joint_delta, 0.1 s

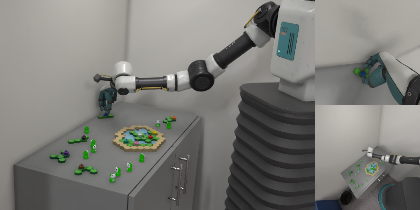R joints 31 28 51 -13 -68 73, 497 -593 38, 3 -3 -100, 17 -99 4, 28, tips 15 26 124, 24 67 125, 7 69 125, -10 41 66, -21 39 59. Torso joints 397. Base. Camera 895 1029 607, -35 -89 -31, -94 34 7

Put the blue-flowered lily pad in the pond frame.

R503494476491520509493t500503500i500495500m500496500r500500500l500500499 B500500500
